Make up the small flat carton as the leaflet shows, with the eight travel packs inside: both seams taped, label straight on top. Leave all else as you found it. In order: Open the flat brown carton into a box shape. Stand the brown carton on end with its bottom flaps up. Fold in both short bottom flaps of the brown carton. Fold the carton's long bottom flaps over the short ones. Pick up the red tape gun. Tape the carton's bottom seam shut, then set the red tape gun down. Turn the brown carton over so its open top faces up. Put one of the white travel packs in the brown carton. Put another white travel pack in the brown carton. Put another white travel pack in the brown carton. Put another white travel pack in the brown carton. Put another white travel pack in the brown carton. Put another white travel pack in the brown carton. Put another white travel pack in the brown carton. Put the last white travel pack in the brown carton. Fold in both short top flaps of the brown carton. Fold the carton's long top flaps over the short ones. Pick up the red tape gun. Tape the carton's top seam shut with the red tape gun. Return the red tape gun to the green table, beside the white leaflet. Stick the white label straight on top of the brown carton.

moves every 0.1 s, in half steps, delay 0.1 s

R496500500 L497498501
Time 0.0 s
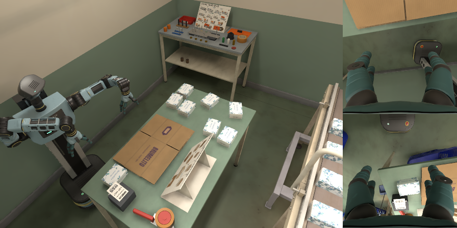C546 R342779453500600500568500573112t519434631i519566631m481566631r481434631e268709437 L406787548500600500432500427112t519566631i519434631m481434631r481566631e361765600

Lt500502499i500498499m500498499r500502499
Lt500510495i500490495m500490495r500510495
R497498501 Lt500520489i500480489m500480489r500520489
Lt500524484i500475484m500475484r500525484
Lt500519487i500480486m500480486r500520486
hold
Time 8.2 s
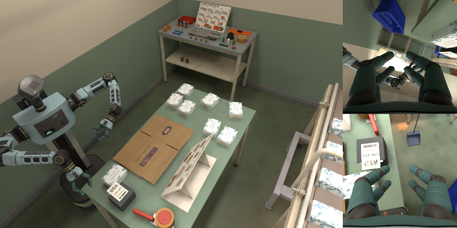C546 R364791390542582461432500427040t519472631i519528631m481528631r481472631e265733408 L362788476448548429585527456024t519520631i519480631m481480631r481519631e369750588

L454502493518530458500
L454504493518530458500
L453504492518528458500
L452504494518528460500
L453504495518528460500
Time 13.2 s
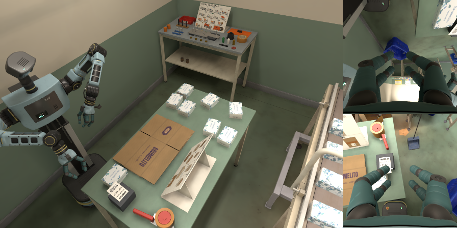C546 R372753395543582462433500426040t519472631i519528631m481528631r481472631e274695413 L356752480462582458574500433024t519520631i519480631m481480631r481519631e374685577

B515541508
B516546509
B518551510
B519555511
B520559511
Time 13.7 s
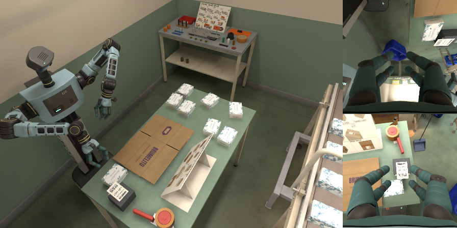C546 R398753410544582463435500424040t519472631i519528631m481528631r481472631e295695423 L378752494463582457576500435024t519520631i519480631m481480631r481519631e390685590

B521561512
B522563512
R499498502 B522564512
B522564512
B522563513
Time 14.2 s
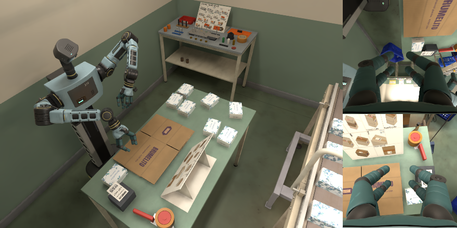C546 R437753436545582465439500421040t519472631i519528631m481528631r481472631e337695445 L414752519465582455579500439024t519520631i519480631m481480631r481519631e423685617

B522561512
B521559511
B519555511
B518551511
B517547509
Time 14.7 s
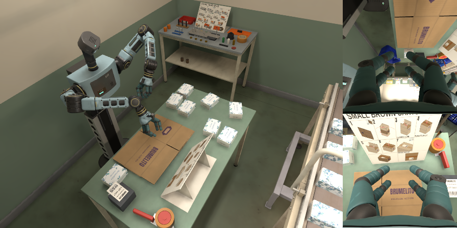C546 R470753460547582467443500418040t519472631i519528631m481528631r481472631e369695464 L443752542467582453582500443024t519520631i519480631m481480631r481519631e447685640

B515542508
B512536507
B510529506
B508522504
B506515503
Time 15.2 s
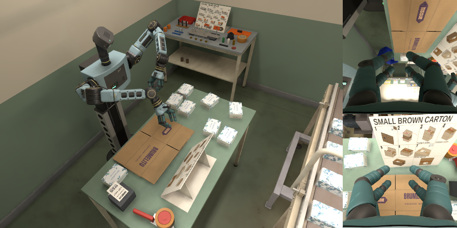C546 R488752474547582468445500417040t519472631i519528631m481528631r481472631e387695476 L459752555468582452583500445024t519520631i519480631m481480631r481519631e461685653

B503509502
hold
hold
hold
hold
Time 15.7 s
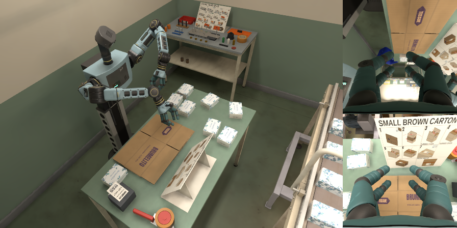C546 R490752475548582468445500417040t519472631i519528631m481528631r481472631e389695477 L460752557468582452583500445024t519520631i519480631m481480631r481519631e463685655

hold
hold
L502498501499500497500
L513494500495498491500
L535488501490498484500
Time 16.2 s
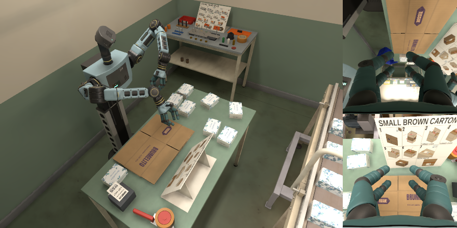C546 R490752476548582468445500417040t519472631i519528631m481528631r481472631e389695477 L461752557469582452584499445024t519520631i519480631m481480631r481519631e463685655

L560482505484496474500
L584476510480494464500
L606472521475492455500e476514544
L617476533476492448500e471518550
L617492548478492449500e471526555
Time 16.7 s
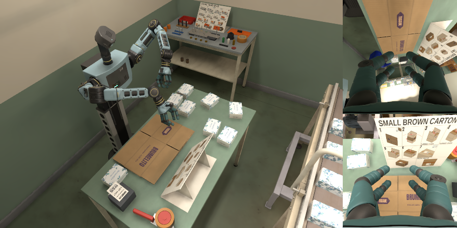C546 R490752476548582469445500416040t519472631i519528631m481528631r481472631e389695477 L479748559490579440582472450024t519520631i519480631m481480631r481519631e459688663

L606514561484492455500
L591540569491492460500
L571564573496494467500
L551584574499498470500e481546544
L531598569499502475500e484556541
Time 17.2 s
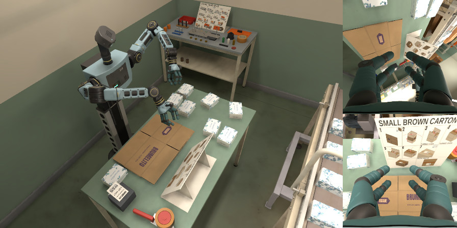C546 R490752476548582469445500416040t519472631i519528631m481528631r481472631e389695477 L497756572512574434573448456024t519520631i519480631m481480631r481519631e455697674

L509608558499508475500e488564539
L488616543498514477500e491568536
L463620526497520479500e498576528
L441618507496528480500e502582523
L417614488494536479500e509582513
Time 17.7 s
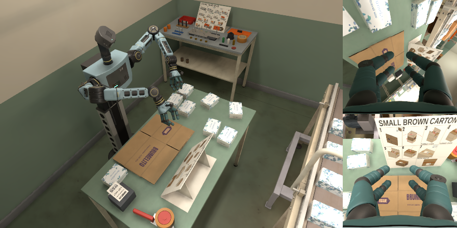C546 R490752476548582468445500416040t519472631i519528631m481528631r481472631e389695477 L497776580517570431562438452024t519520631i519480631m481480631r481519631e453707680

L395606469491542478500e514584507
L374596452487546480500e522586495
L353584428484548492500
L336572398484544514500e560610451
L340556373491530540500e582610418
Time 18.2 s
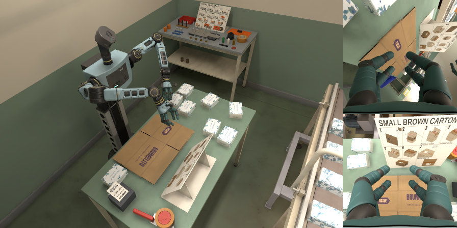C546 R490752476548582468445500417040t519472631i519528631m481528631r481472631e389695477 L472797569501562421539427443024t519520631i519480631m481480631r481519631e458728679

L356538358506516561500e596604386
L375526359522504569500e598586359
L391516369534494568500e587566344
L399508379542488560500e575546338
L406502392544484551500e559530338
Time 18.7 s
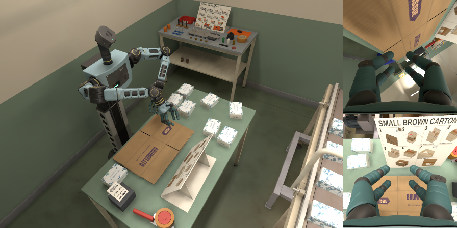C546 R490753475548582468445500417040t519472631i519528631m481528631r481472631e390695477 L447803543471563428562456435024t519520631i519480631m481480631r481519631e475745654

L411500405545482540500e545516339
R496498500 L416498417543480530500e532504349
L423496429540480519500e520494358
L433496441536480513500e511488374
L441496451530480508500e503484390
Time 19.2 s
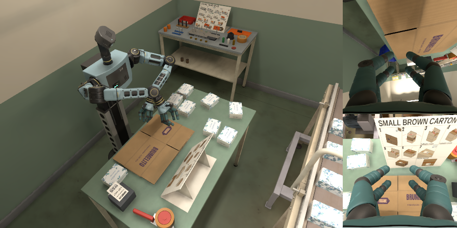C546 R490752475548582468445500417040t519472631i519528631m481528631r481472631e389694477 L432804527464574443575487436024t519520631i519480631m481480631r481519631e481747630

L450498460524482505500e497484405
L459496471521484503500e495484424
L469496478515488501500e494484439
L478498487512492499500
hold
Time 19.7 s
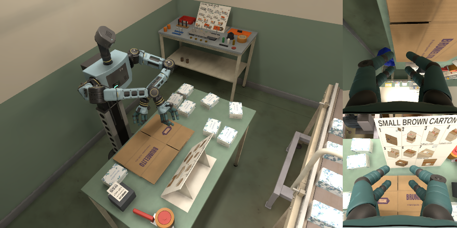C546 R490752475548582468445500417040t519472631i519528631m481528631r481472631e389695477 L424803520467581451582499443024t519520631i519480631m481480631r481519631e481744612

L495498497503496499500
L496498500500498500500
L497498501
hold
hold
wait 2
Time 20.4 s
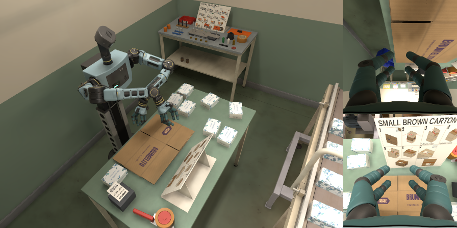C546 R490752475548582469445500417040t519472631i519528631m481528631r481472631e389695477 L422803520468582452583500445024t519520631i519480631m481480631r481519631e481744609

L500500504
hold
hold
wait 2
R496540500 L497522501
R493580496500498500500 L497546501
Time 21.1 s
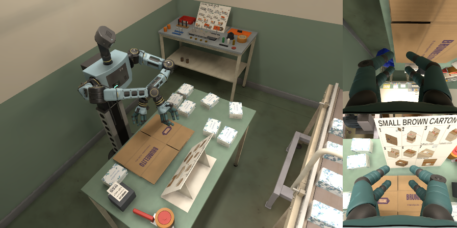C546 R490753475548582469445500417040t519472631i519528631m481528631r481472631e389695477 L423804520468582452583500445024t519520631i519480631m481480631r481519631e481744609

R491616496500496500500 L497568501
R492628494 L500572500
R489632495 L499554502
R489632495e519572485 L499530502
R488632497
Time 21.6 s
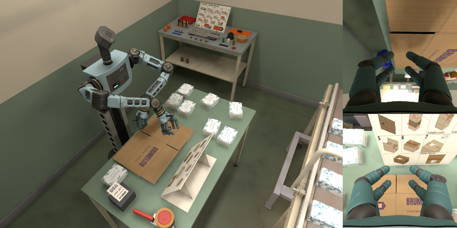C546 R489778474548582469446500416040t519472631i519528631m481528631r481472631e392705474 L423815520468582452583500445024t519520631i519480631m481480631r481519631e479750609

R488632497501502498500e519586489
R491634496e519592494
R491634496498504499500
R492634498
R493626501
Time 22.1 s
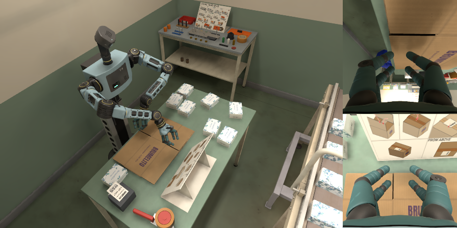C546 R488802472548582469445500417040t519472631i519528631m481528631r481472631e395718473 L423816520468582452583500445024t519520631i519480631m481480631r481519631e479750609

R496592503e512566512
hold
R497520501501500498500
R497504501
hold
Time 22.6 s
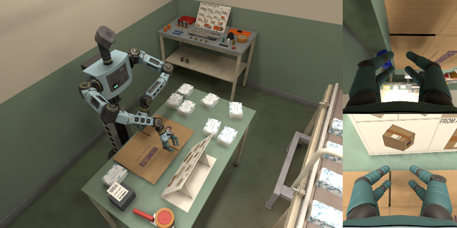C546 R487816472548582468445500417040t519472631i519528631m481528631r481472631e398729475 L423816520468582452583500445024t519520631i519480631m481480631r481519631e479751609

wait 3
R498498504
hold
hold
R499520502 L497522501e496504494
R499542502 L497542501
R499556502 L497556501
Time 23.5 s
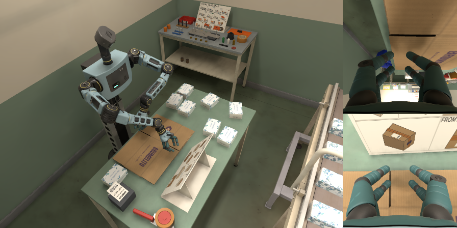C546 R487817473548582468445500417040t519472631i519528631m481528631r481472631e398730475 L423818520468582452583500445024t519520631i519480631m481480631r481519631e479751609

R499556502 L499556502
R499550502 L501552503
R496542503 L498544504
R496528503 L498530504
R496518503
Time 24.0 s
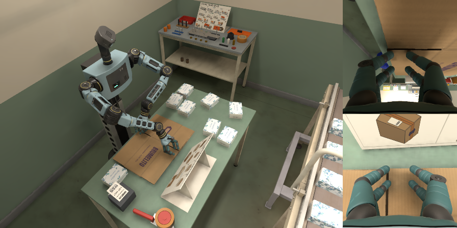C546 R487827473548582468444500417040t519472631i519528631m481528631r481472631e400737478 L423827520468582452583500445023t518520631i519481631m481480631r481519631e476755608

hold
L500518500
Lt501498500i500498501
hold
Rm500501502
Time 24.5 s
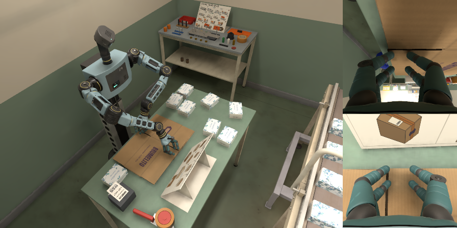C546 R487827473548582467445498417040t519472631i519528631m481528630r481472631e401738479 L422827520469582452583499445024t518521631i519481630m481480631r481519631e476756608

R497520501 L499522502i500497502
R497524501 L499526502t501498501
R497528501 L499530502
R501502498502500501500 L501502498
R498502499503500499500m500501503 Lt501497501
L501502498i500496502
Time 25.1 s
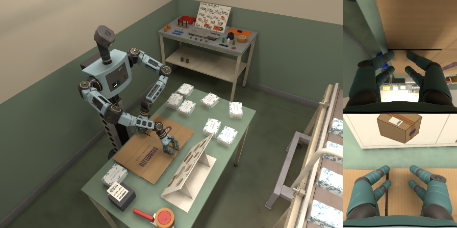C546 R487827473547582466445497416040t519472631i519528631m481528631r481472631e401738479 L423827520469582452584499445023t518521631i519481631m481480631r481519631e476756608

Lt502498500
hold
Rm500502501
R498506499504500497500 L496506503t501500499
R498512499506500496500 L497512505i500499500
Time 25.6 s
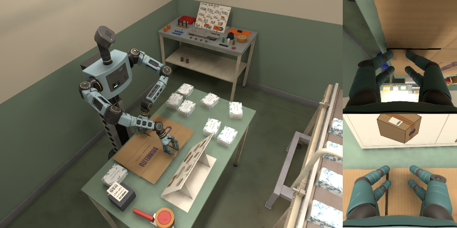C546 R487827473547582467445498417040t519472631i519528631m481527632r481472631e400737479 L423826520469582452583499445024t519519632i519479632m481480631r481519631e476756608

R497518501506500496500 L498518508
R503520508506500496500 L504520515502500501500t500499500
R508520515m500503500 L511520523
R515520525505500498500 L516520530504500502500
R517520528 L521518535
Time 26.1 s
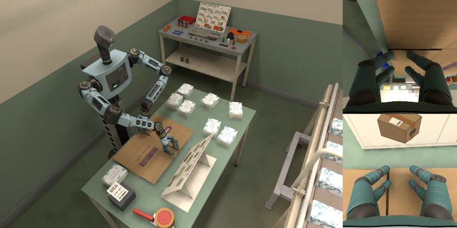C546 R488827473548582468445500417040t519472631i519528631m481531631r481472631e401738479 L423827521468581451583499444023t518521631i519481631m481480631r481519631e477756610

R518520531m500498501r500499500 L522518533
R515520528m500494501 L519512525
R513518520m500491501r500494501 L514512518
R509516513m500488501r500492501 L510510512t502499500
R506504510m500486500r500490501 L507498508e505490503
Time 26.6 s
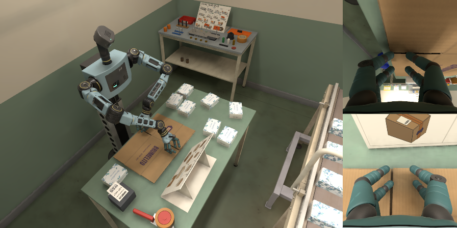C546 R490827477547582468445499417040t519472631i519528631m481538631r481478630e403739482 L425828525468582452583500444022t518519631i519481631m481480631r481519631e478755614

R507484508m500484500r500489502 L507478508t502500500
R505452507m500482499r500491501 L506446505t502500500i500497501
R503426504m500483499r500498501 L501422503i500499500
R496430503m500498499r500503500 L496432503t499501500i500501500
Rm500505500 Li500502499
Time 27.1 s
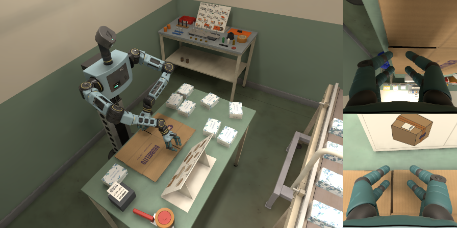C546 R492822478548582469445501417040t519472631i519528631m481522631r481468631e402735480 L427822526468582453583501445025t520519631i519478632m481480631r481519631e480752615

Rm500507500 L495484502
Rm500505500
hold
hold
R456490485508506511500t500493500i500507500m500508500r500494500 L538492518504500497500t500507500i500493500m500493500r500508500
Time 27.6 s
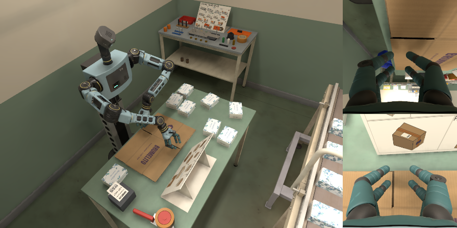C546 R491817478549582470445502417040t519472631i519528631m481527631r481471631e401732478 L426817526468582453583501445023t519520631i519480631m481480631r481519631e480749616

R416480468514510520500t500481500i500519500m500519500r500482500 L576484535507500495500t500519500i500481500m500481500r500519500e517456542
R384474455522514528500t500479500i500522500m500522500r500479500 L610476547510500494500t500529500i500470500m500470500r500530500e520444559
R372472448526514533500 L621474553511500492500e517444566
R365472448529510532500 L627474553512500493500e512448566
R364470447530506530500 L628474556512500493500m500494499
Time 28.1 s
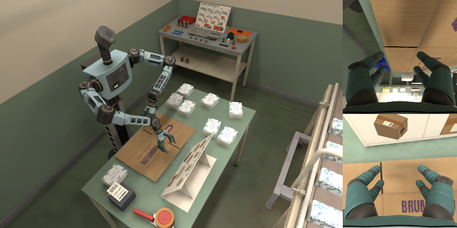C546 R474813471535591477439503421082t519451631i519548631m481548631r481452632e388725467 L443813533471585457583500445078t519548631i519453631m481453632r481547632e484740627

R364470447531502528500 L631472555512502493500
R364470445532500527500e393484459 L630472557512502493500i500499500
R364472447532494525500e391488467 L630472557512502493500
R364472447532490520500e388492474 L630472557513500491500
R362474446532488516500 L630474557513500491500
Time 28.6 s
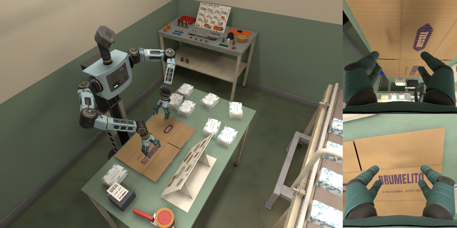C546 R450808462520598493438507422085t519450631i519550631m481550631r481450631e370722460 L467809543474589463583501444084t519550631i519449631m481450631r481550631e484735636

R365478448532486511500 L627478555511500492500
R388508456527488509500 L605508545510500494500
R417536470522490506500 L576536535507500495500
R449542482 L545542522
L523530511504500497500
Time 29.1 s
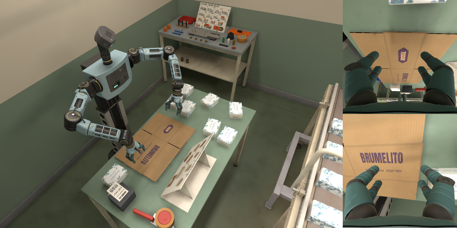C546 R427807453512598513443518420085t519450631i519551631m481550631r481450631e350723457 L489807553478593469583501444085t519550631i519449631m481450631r481550631e483733640

hold
hold
hold
hold
R497508501 L505510509511500492500
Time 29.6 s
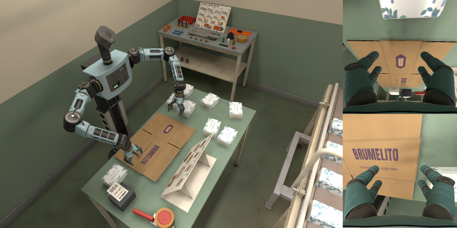C546 R424810451511598516444520420085t519450631i519551631m481550631r481450631e349725457 L492811554479593471583501444085t519550631i519449631m481450631r481550631e483734640

R496516498 L510520516524500483500
R495524497 L514528520534500476500
R493526496 L516532521537502474500
R493530496 L516536521537500474500
R493536496 L514542520534500476500
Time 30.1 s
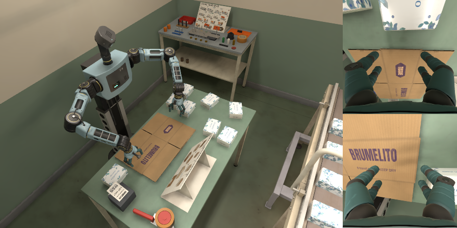C546 R423814451511598516444520420085t519450631i519551631m481550631r481450631e350726457 L495816557490599487583501444085t519550631i519449631m481450631r481550631e484733633

R496550498 L511554514524500483500
R497566501 L506566510e499522462
R499566502 L502568505e497524470
R498558504 L498560504
R498538504 L498538504
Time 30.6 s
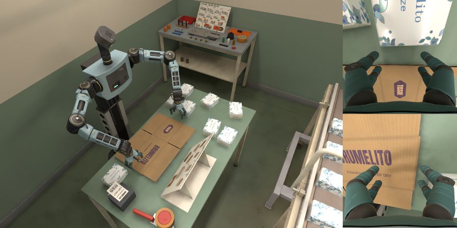C546 R423825450511598517444520420085t519450631i519551631m481550631r481450631e354731457 L497827559499600501583501444085t519550631i519449631m481450631r481550631e484737626

R496520503 L496520503
hold
hold
hold
hold
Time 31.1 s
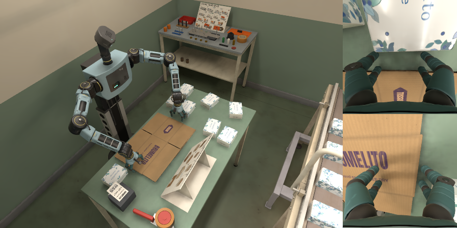C546 R422829450511598516444520420085t519450631i519551631m481550631r481450631e355732457 L497831560499600501583501444085t519550631i519449631m481450631r481550631e484738625

R499500502 L499500502
R499502502 L499502502
R499504502 L499506502
R499506502 L499506502
R499506502 L499508502
R499506502 L499508502
R499506502 L499508502
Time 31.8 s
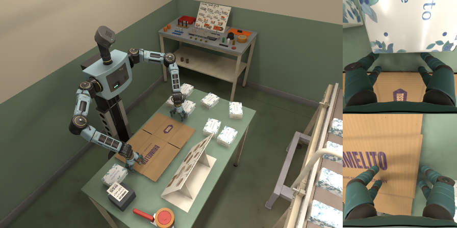C546 R422830450511598516444520420085t519450631i519551631m481550631r481450631e355732457 L497832559499600501583501444085t519550631i519449631m481450631r481550631e484738624

R498506504 L499506502
R499498502 L499498502
hold
hold
hold
